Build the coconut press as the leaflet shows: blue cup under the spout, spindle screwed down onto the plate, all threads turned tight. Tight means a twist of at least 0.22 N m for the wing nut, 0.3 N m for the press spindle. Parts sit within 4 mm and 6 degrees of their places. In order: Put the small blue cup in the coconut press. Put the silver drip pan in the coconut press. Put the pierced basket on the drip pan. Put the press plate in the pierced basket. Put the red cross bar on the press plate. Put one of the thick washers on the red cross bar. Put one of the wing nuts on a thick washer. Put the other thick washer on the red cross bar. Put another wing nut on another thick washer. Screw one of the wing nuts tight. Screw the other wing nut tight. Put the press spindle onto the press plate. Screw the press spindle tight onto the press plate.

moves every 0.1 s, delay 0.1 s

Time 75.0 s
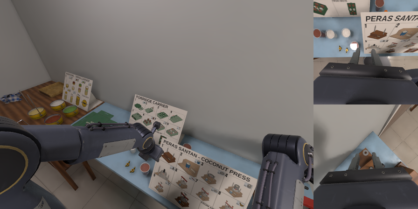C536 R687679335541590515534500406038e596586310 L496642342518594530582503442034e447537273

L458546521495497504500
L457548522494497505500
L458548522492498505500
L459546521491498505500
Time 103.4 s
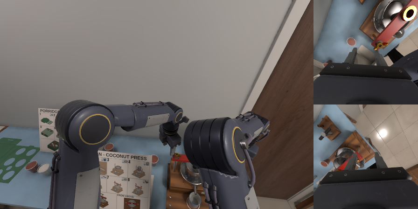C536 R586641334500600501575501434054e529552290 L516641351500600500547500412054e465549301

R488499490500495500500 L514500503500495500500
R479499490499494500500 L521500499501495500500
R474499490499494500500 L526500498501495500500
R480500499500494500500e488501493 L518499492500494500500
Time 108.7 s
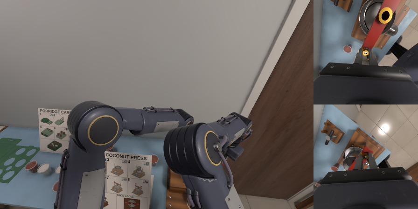C536 R575644338500600500553500415017e518558291 L525644343500600500520500402017e468551302

R499499499500515500500 L499499500501515500500
R499499499500510500500e495507504
hold
L499499500500502500500
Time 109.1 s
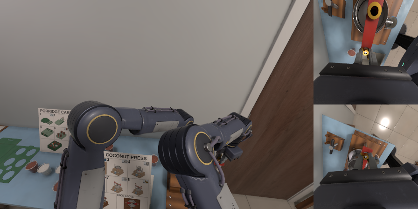C536 R575644338500600500534500406017e516560292 L525644343500600500499500400017e468551302

hold
hold
L499499499500500500500
hold
hold
hold
L499499499500500500500
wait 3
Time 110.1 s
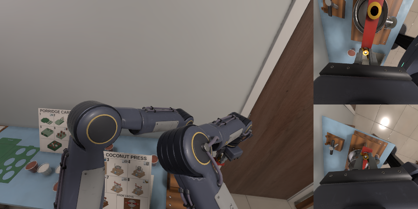C536 R575644338500600500533500405017e516561293 L525644343500600500499500400017e468551302

R499499499500501500515 L499499499500501500515
hold
hold
hold
L500500499500500500500
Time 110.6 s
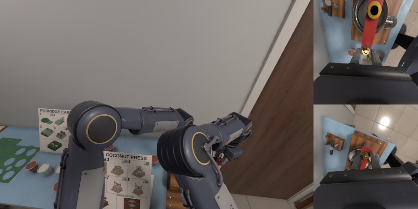C536 R575644338500600500532500405032e516561293 L525644343500600500499500400032e468551302

hold
hold
R500493499 L500493499501501500500
R500484499 L500485499501502500500
R500474499 L499480499501500500500
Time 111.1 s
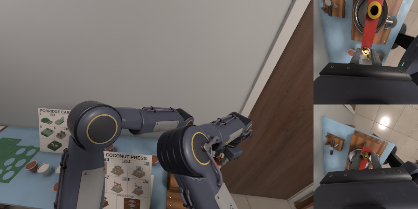C536 R575643338500600500532500405032e516560292 L525644343500600500498500400032e467551302

R500468499500500500512 L496480499501497500500
R499472501500496500500 L490482501502491499500
R498481504500490500500e503496497 L482484503504484497500
R496493510500482500500 L474487504507476496500
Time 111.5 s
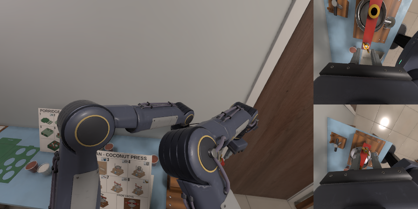C536 R575631338500600500534500406036e517556288 L523635344501600502504502400032e464548299

R494501515500473500500 L468487505508470495500
R492508518500467500500 L465487505508467493500
R492512520500463500500e512499508 L464488505508466491500
R491514521501462500500e511502510 L464489506508466489500
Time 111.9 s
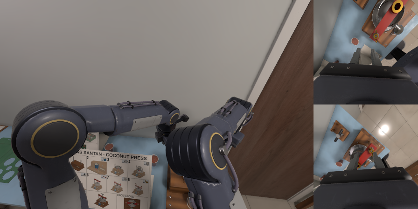C536 R573631343500600500560500420044e521555289 L513631346505599513538510408032e454542288

R492516521501462500500 L464489506507467488500
R492516521500462500500 L466489505506469489500
R492516522500462500500 L470490504505473489500
R492516521501462500500e510506514 L478493503504480491500
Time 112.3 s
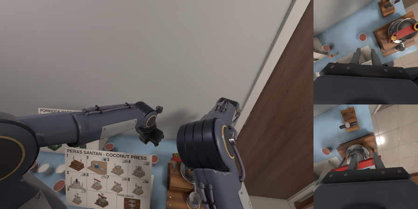C536 R569638354500600499596500473044e527556293 L495625349511595529583507445032e443539276

R492517521501461500500e509508515 L484495502503486494500
R492517521501461500500e511509515 L492497500501492497500
R492517521500462500500e512510515
R492516521501462500500e511511516 L500499499
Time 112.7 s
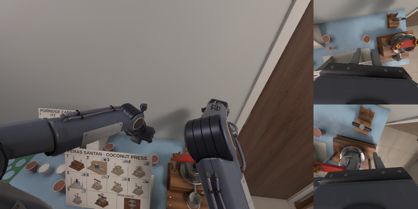C536 R566646364500600500595500530044e531559299 L488623350513592536594500465032e437538271

R492517521501462501500e510512516
R492519521500462500500 L500499499
R492521521500461500500
R492523519501465500500
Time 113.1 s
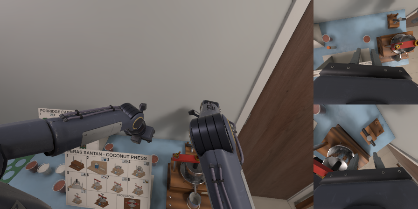C536 R562653372500600500569500573044e536564307 L488623350513592536594500465032e437538271

R494526517501469500500
R495525512501478500500
R498521506501489500500
R499513501500496500500e498509506
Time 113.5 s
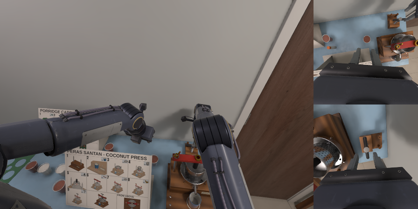C536 R559665381500600500523500597044e540571313 L488623350513592536594500465032e437538271

Re498505503
hold
hold
hold
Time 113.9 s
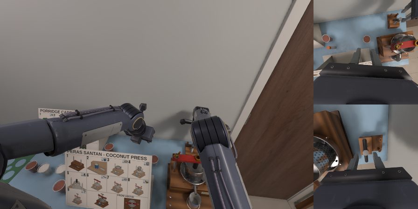C536 R559669382500600500519500598044e539574315 L488623350513592536594500465032e437538271

hold
hold
R501499499
hold
R501499499
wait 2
R500507499
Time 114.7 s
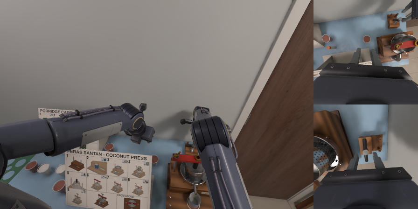C536 R559669382500600500519500598044e540574315 L488623350513592536594500465032e437538271

R500514498501499500500
R500519498
R500520499
R500517499
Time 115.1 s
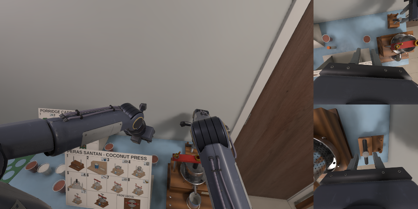C536 R559674381500600500518500598044e540576316 L488623350513592536594500465032e437538271

R500512499
R500506499
hold
hold
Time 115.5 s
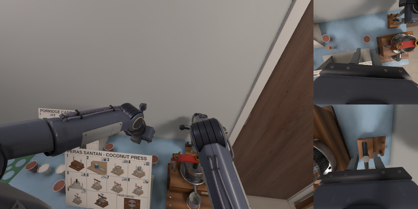C536 R559680381500600500519500598044e540579318 L488623350513592536594500465032e437538271

R500499499500500500466
hold
hold
hold
hold
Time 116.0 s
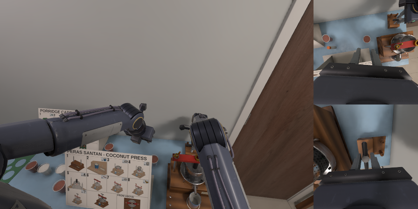C536 R559680382500600500519500598022e540579318 L488623350513592536594500465032e437538271

hold
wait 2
R501491499e498498498
R501481499e498493495
R500470499e499487492
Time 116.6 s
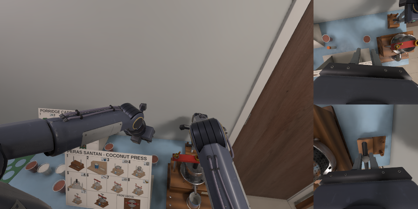C536 R559679381500600500519500598021e540578317 L488623350513592536594500465032e437538271

R500461498e500483489
R499453497e501480486
R499449494500499500500e501477483
R497446485500496500500e500471477
